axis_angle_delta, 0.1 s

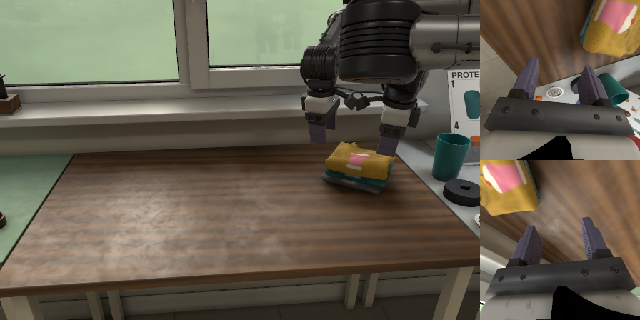R 460 -120 203, -11 -11 -99, 35 93 -14, 60. L 313 -77 202, 4 -15 -99, -21 -97 14, 60. Base. Camera 500 793 584, 16 -87 -46, -98 -18 -1

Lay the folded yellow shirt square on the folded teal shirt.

done
